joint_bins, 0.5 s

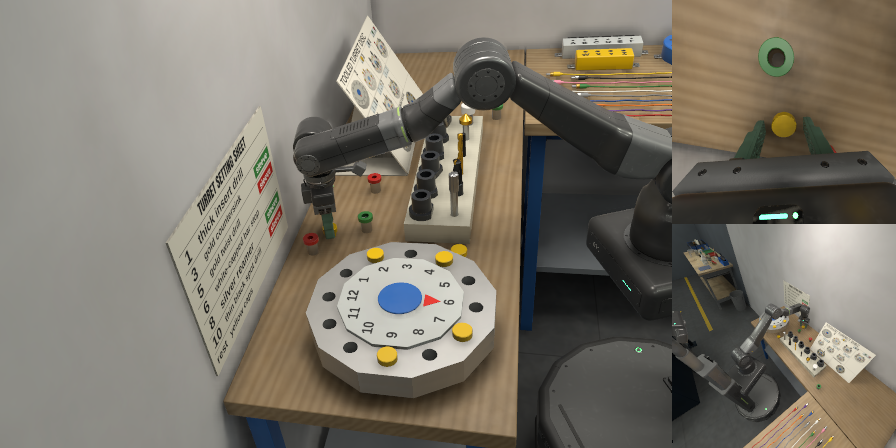R joints 14 66 39 0 75 -9, 732 -234 30, 0 0 -100, 9 100 0, 52. Torso joints 454. Base. Camera 781 919 895, -5 -80 -60, -98 16 -13

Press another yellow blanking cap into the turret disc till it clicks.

128 128 127 128 128 128 41 128 128 128 128
